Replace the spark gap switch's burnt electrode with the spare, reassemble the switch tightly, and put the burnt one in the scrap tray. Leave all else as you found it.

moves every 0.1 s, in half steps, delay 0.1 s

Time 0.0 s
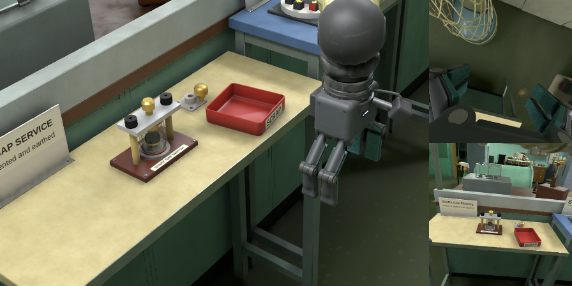C535 R541664447500600500438501421112e567602565

hold
B504500503
B515500511
B529501521
B542501530
R494502500 B551502535
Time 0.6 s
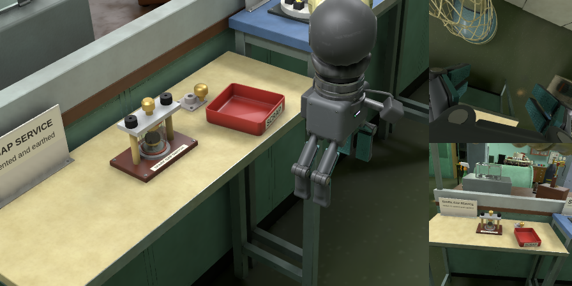C535 R534664447500600501443500418112e553602565

B555502540
R503500497 B556502539
B552502536
B544501531
B533501523
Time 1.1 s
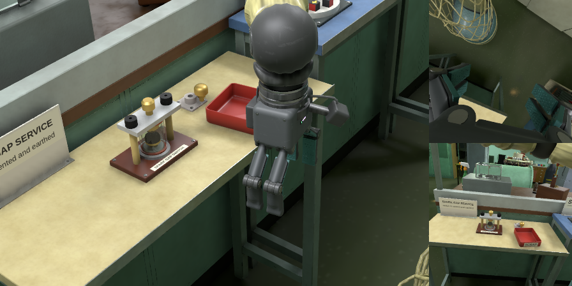C535 R518664444500600500454501411112e524602564

R504498500 B519500514
hold
hold
hold
hold
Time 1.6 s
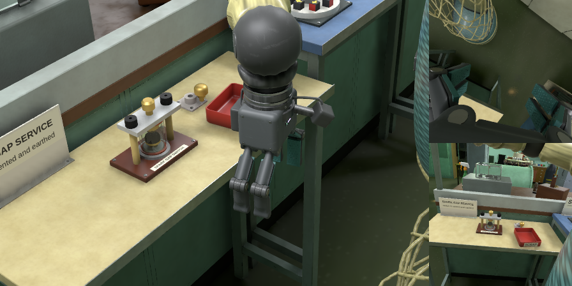C535 R515664443500600501457501410112e513602563

hold
hold
hold
R500506500
R497514503498500501500
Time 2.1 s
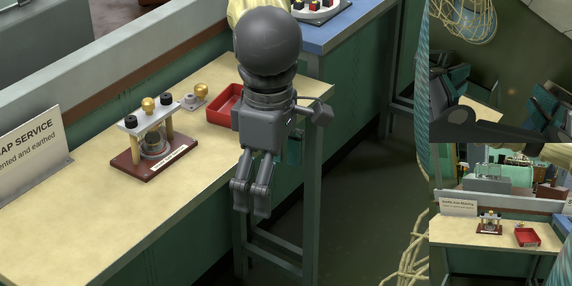C535 R515664443500600501457501410112e513602563

R497520508498502501500
R493520514500506500500
R488514522500508500500
R483504533500512500500
R476500547500516500500
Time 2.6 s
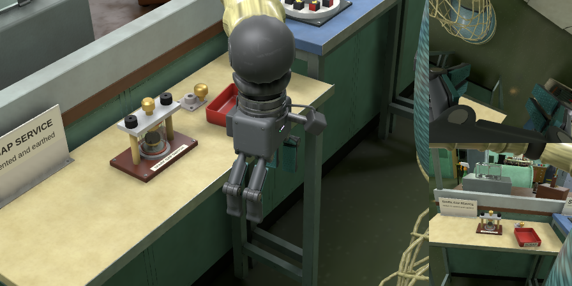C535 R512669448500600500452500413112e513604569

R469498556500520500500
R463498567500524500500
R460500575500528500500
R455500584500530500500
R452500589500532500500
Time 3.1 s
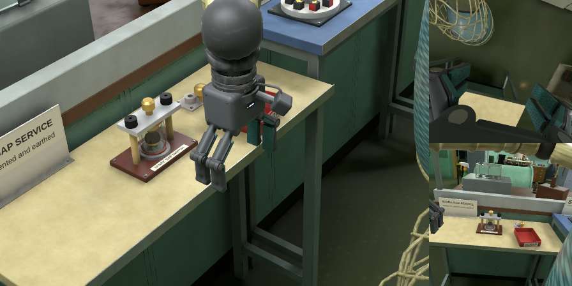C535 R501669467500600499432499427112e515603587

R449500592502532499500
R449498592502532499500
R449498592500534500500
R449500592500534500500e524504573
R449500592500532500500e524506568
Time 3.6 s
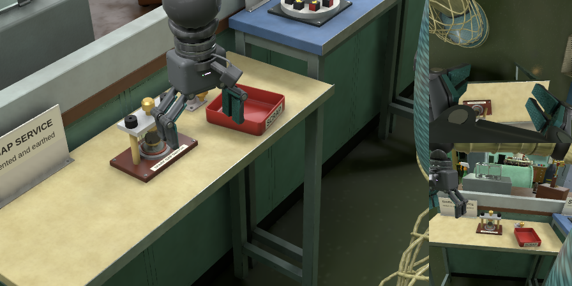C535 R487668493500600499412500452112e521602609

R449500592502532499500e526500563
R451498592502534499500e526498558
R452498589501532502500e527498556
R453500585501530502500e524502548
R457500579500528500500
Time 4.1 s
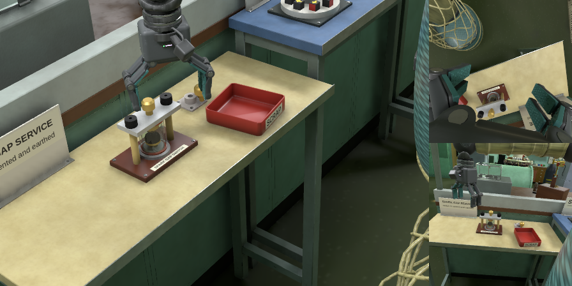C535 R474668516500600500402500478112e527603622

R462500570500526500500
R468500559502522499500
R474498547503516501500
R480498534501512502500
R487500525500510500500
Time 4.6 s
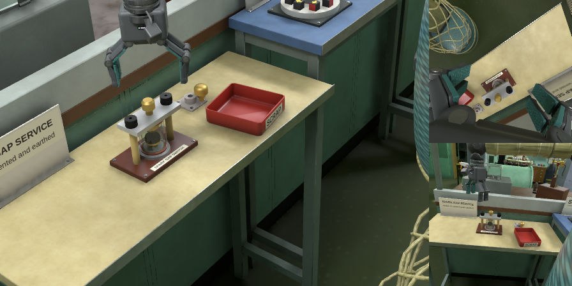C535 R465668532500600500400500499112e532603632

R492500516500506500500
R495500509
R497500503500502500500
hold
hold
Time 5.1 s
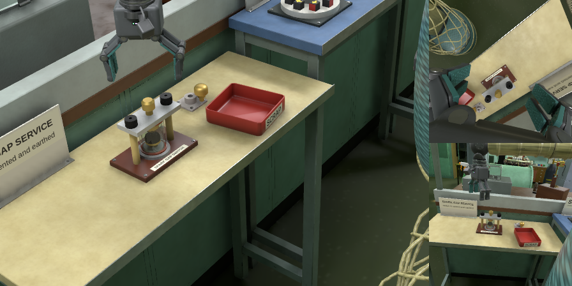C535 R463668536500600499400500504112e533603634

hold
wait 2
R496500502500506500500
R489502509500516500460
R470512521500536500460
R454526534500556500460
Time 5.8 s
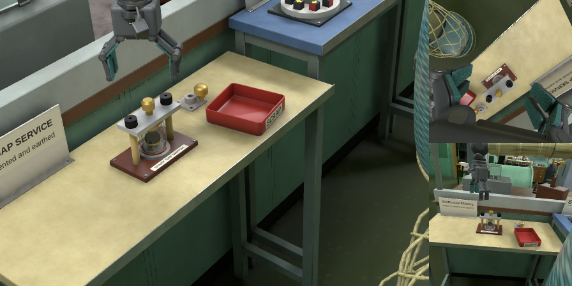C535 R460670538500600500402500519087e533603634

R445548540500566500469
R447566539500564500500e490532498
R464570528501546502500e488538496
R482564514501526502500
R493540505
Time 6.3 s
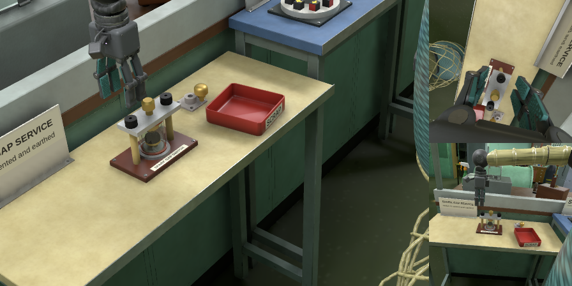C535 R448686546500600500422500562056e531611633

R498520501500502500500
R500508500
hold
hold
hold
hold
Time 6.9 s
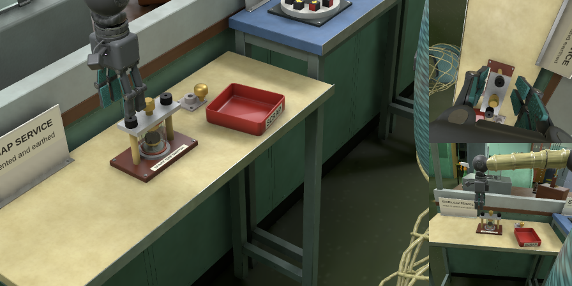C535 R448689547500600500422500563056e531612633

hold
R500510500500500500481
R499522503
R498540501
R498550501
R500540500
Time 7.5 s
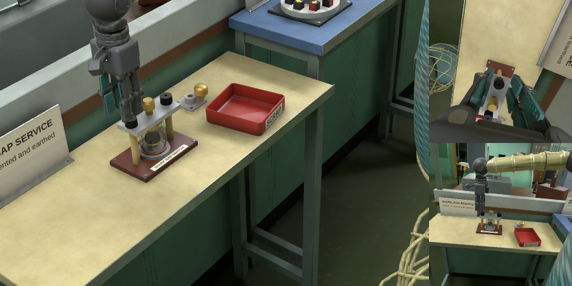C535 R448693547500600500422500563037e530615633

R500522500
hold
hold
R502500499500500500463
hold
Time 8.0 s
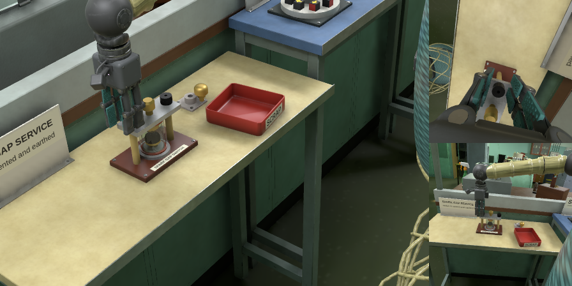C535 R448700547500600500422500563037e529618633

hold
R501498497
hold
hold
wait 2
R507498495500456500500
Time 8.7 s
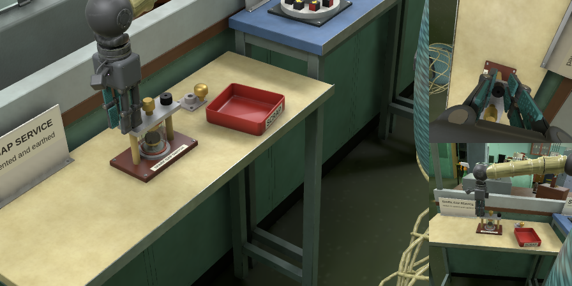C535 R448700547500600500422500563024e529618633

R512500493500410500500
R515500494501396502500
R514500496501396502500e504514509
R513500501501396502500e505516511
R512500504501396502500e508510514
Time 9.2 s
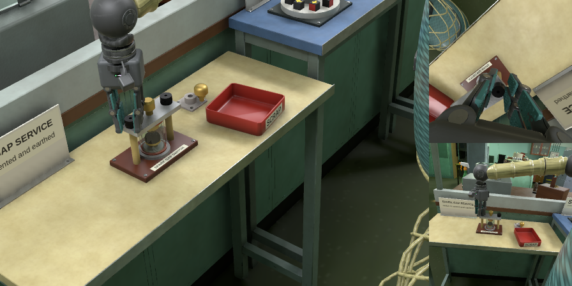C535 R451700546500600500401500485024e531621635

R510500504501398502500e507508512
R509500507501400502500e507508512
R508500508501400502500e507508512
R504500509501402502500e507510512
R501500508501416502510
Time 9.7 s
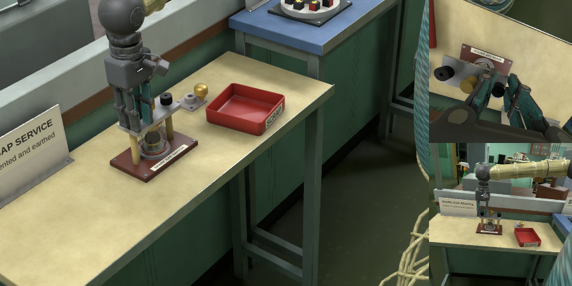C535 R454700548500600500457500410024e533623638

R500500504501454502506
R500500500
R502498499500500500500
hold
R500500500
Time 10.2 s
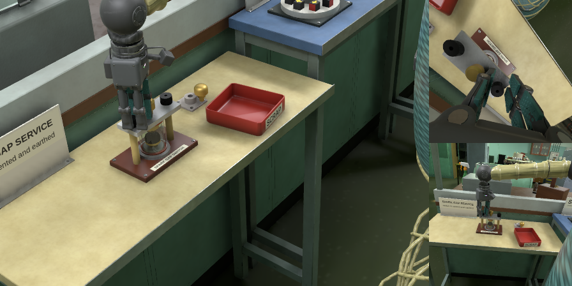C535 R454700549500600500485500401031e533623639

hold
hold
hold
R498500494500542500500
R495500489500584500500
R493498488500598500500
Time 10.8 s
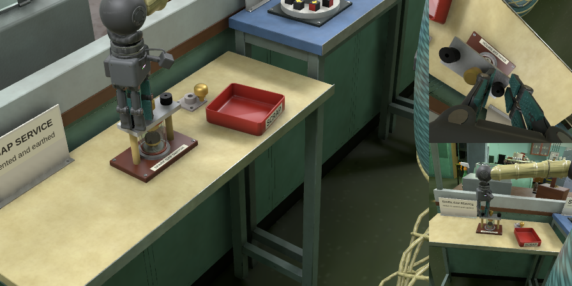C535 R454700548500600500455500411031e532622638

R493498488500600500500
R491500493497600499500e494496490
R489500494497602499500e494502492
R488500496500604500500
R488500498500602500500
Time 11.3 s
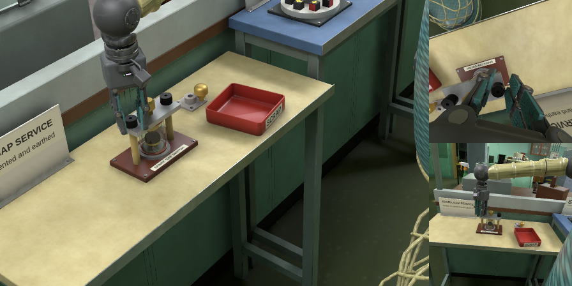C535 R451700546500600500401500488031e530620634

R487498501500602500500
R488498503500604500500
R490500506500604500500e498494496
R490500508498604501500
R491500510498602501500e500474494
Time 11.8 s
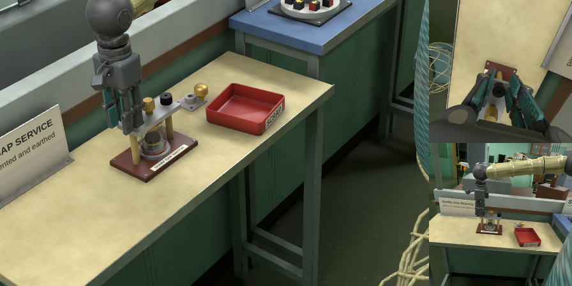C535 R447700547500600500436500577031e530618633

R494498511500602500500e501448487
R498498510500604500500e502454490
R500498511500604500500
R504500514500604500500
R505500513500604500500
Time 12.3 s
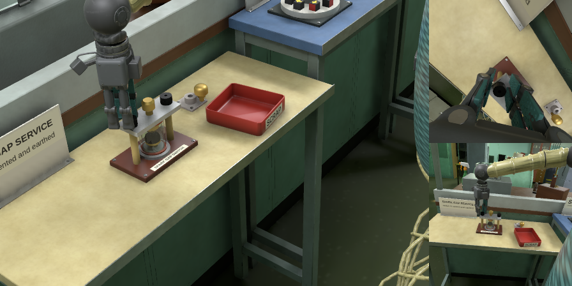C535 R447700551500600500519500598031e530609631

R506500510498602501500
R508498508498602501500
R509498507500600500500
R509500505499568498500
R503498501500528500469
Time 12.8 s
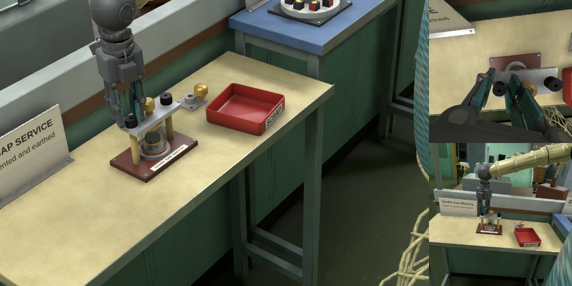C535 R449700553500600500592500538031e532601631

hold
hold
R497500499
hold
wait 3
R495502498500456500500
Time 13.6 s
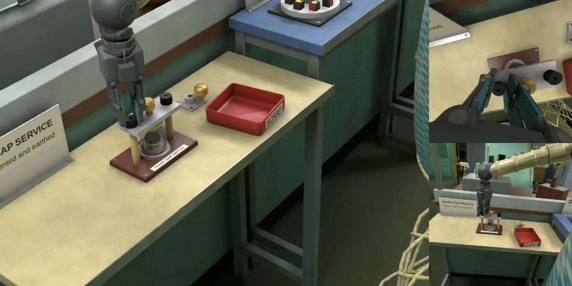C535 R449700553500600500593500536024e532600631

R490502498500414500500
R489504494500400500500
R490504491500398500500e492534501
R491504489501396502500e494530502
R495504487501394502500e493526499
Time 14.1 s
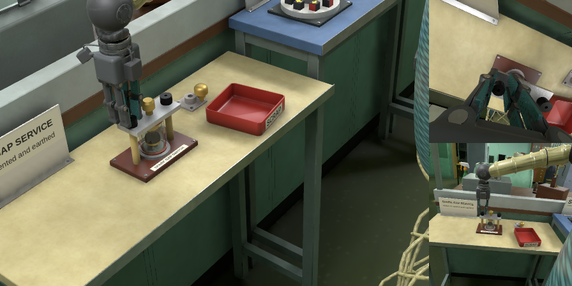C535 R447699552500600500538500592024e531607631

R496504486501394502500e493526499
R498504486501394502500e496522500
R503504486501396502500e496520500
R505504485501396502500e496520500
R507504486501394502500
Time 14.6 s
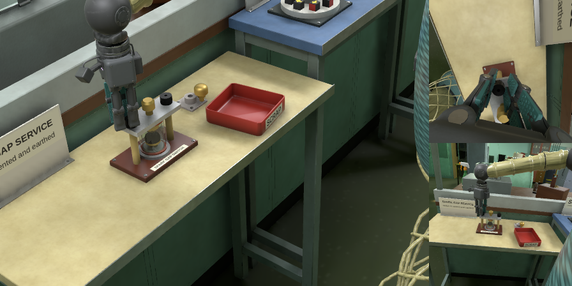C535 R448699549501600500443501582024e530613632

R511504489501394502500
R511504491501394502500
R512504493501394502500
R513504495501394502500
R514504498500394500500
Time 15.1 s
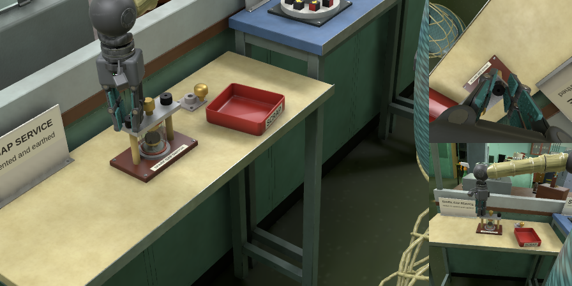C535 R450699547500600500400500497024e530616633

R513504501500396500500
R512504504500398500500e506522515
R512504504500398500500
R511504506500398500500
R508504508500400500500
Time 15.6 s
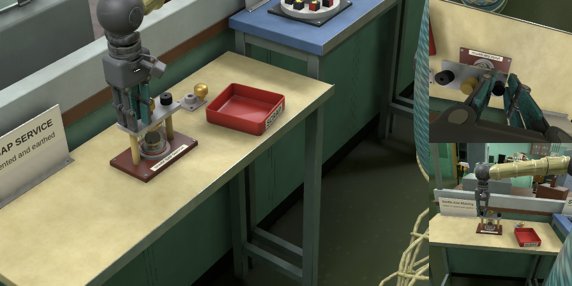C535 R453699549499600500447500415024e532619637

R507504506499430498500
R505504502499470498500
hold
hold
R501504493499540498510
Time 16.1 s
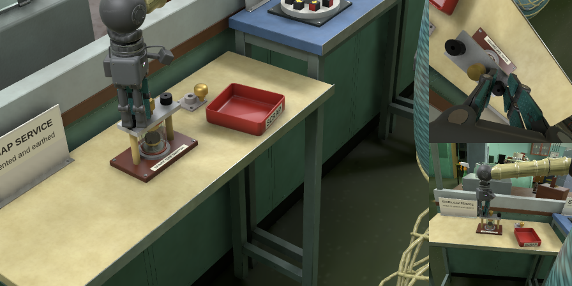C535 R454699550499600500485500401024e533620638

R499504487499582498506
R496504486499598498500e494498490
R494500490498600501500e494498492
R491500493498600501500
R489500494499602498500
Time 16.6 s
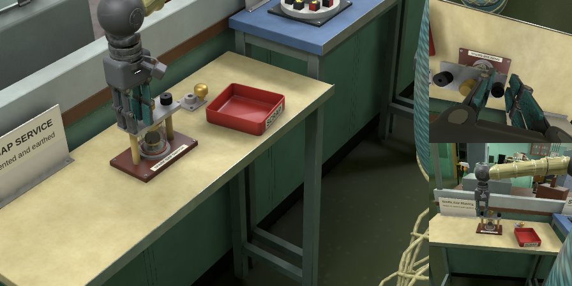C535 R453700547499600500425500434030e531618636

R487500495499604498500
R488498496500604500500
R488498503500604500500
R489498505498604501500e498492494
R490500506498604501500e498494496
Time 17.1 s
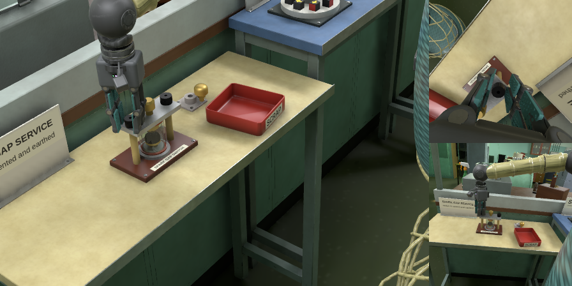C535 R449700547500600500407500536030e530614632

R490500508500604500500e501488497
R491498510500604500500
R494498511500604500500
R496500512500604500500
R501500513500604500500
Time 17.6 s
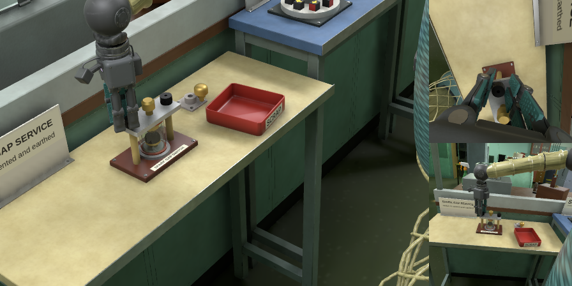C535 R447700550500600500480500598030e530610631

R503500512500604500500
R505498511498602501500
R506500510498600501500
R509500511500598500500e505482502
R508498510500598500470
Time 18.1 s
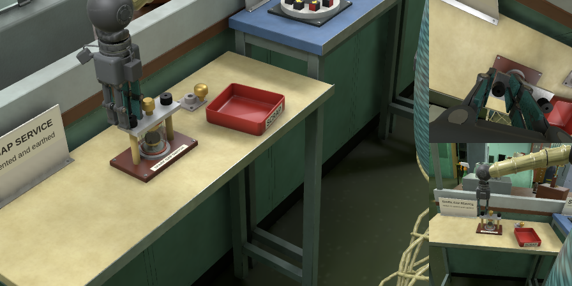C535 R448700553500600500570500571030e532604632

R503500503500546500500
R497500497500464500500
R492500492500416500500
R493500488502402499500
R495500487502398499500
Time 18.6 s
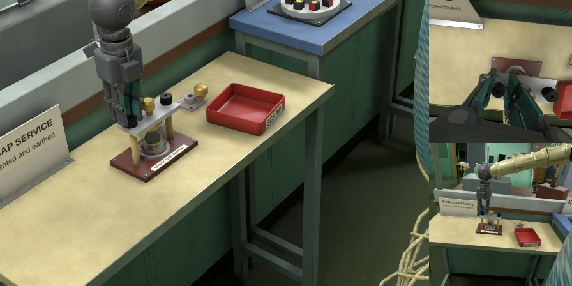C535 R448700553499600500571501571024e532604632

R498500486502394499500
R500500485502392499500
R503500486502394499500
R506500484502394499500e496526502
R510500487502394499500
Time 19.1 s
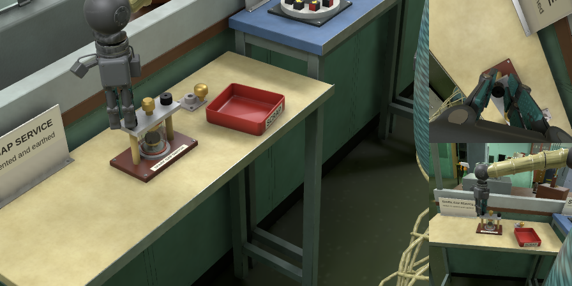C535 R446700550500600500480500598024e530610631

R511500489503394501500
R513500490503394501500
R514500492503394501500
R516502496502394499500
R514502498500394500500
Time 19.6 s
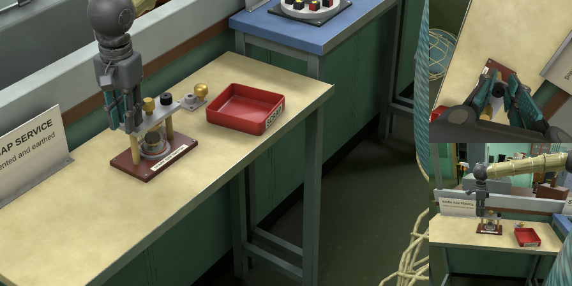C535 R449700546500600500404500527024e530615633

R516502502501394502500
R515502505501394502500
R512502508500394500500e505518513
R510502509501396502500e505518513
R508502510501398502500e509514516
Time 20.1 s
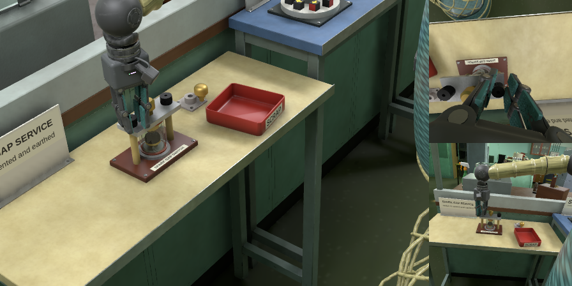C535 R453700547500600500425500434024e532619636

R505502511501400502500e508512514
R503502512500414500500e507510512
R500502506500450500500e502506504
hold
hold
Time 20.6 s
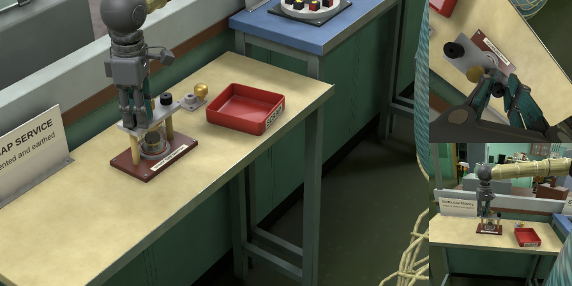C535 R454700550500600500485500401024e533620639

R498502494500542500510
R495502489500584500506
R493500488500598500500
R491498489500600500500e493494488
R490500491500600500500
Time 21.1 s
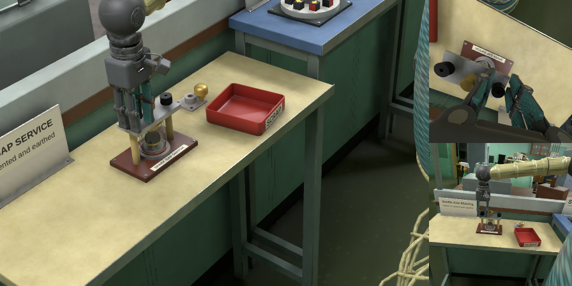C535 R453700548500600500432500427031e531618636

R489500494498602501500
R488500496498604501500
R488498498500604500500
R487498501500604500500
R488498503498604501500
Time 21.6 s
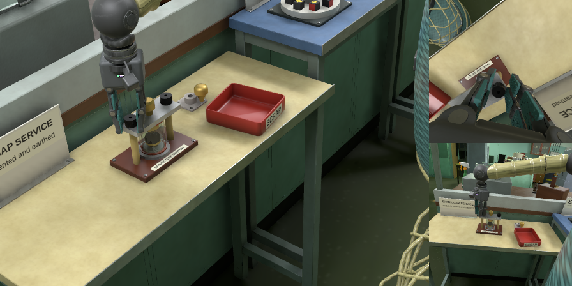C535 R450700547500600500401500517031e530615632

R490500506498604501500e498494496
R491500510500604500500
R491500510499604498500
R494498511498604501500
R496498512498604501500
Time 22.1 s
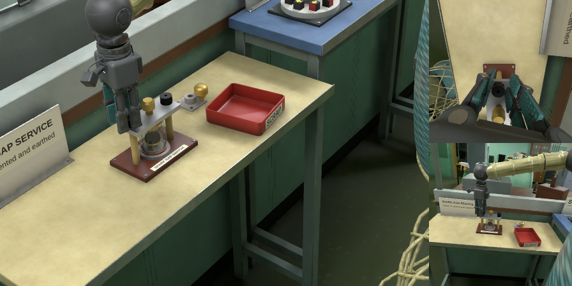C535 R447700549500600500452500588031e530612631

R501500513500604500500
R503500512500602500500
R505498511500602500500e506484504
R507500512499600498500e506486504
R508500510498600501500
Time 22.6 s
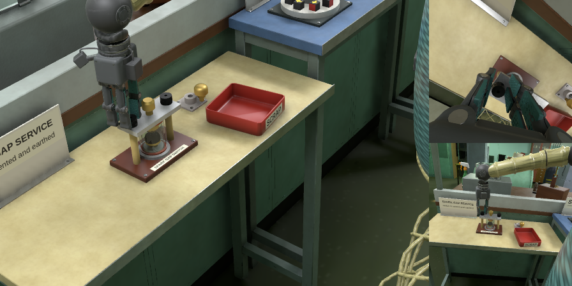C535 R447700552500600500556500583031e531606632

R508498508500598500470
R503498503500546500500
R498500496500464500500
R492500492500414500500
R492500490502402499500
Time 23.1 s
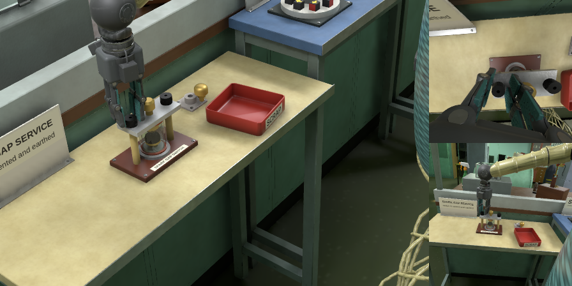C535 R448700553500600500582500558031e532604632

R493500488502400499500
R496500486500400500500
R498500486500398500500
R501500487501396502500
R503500486501396502500e498526505
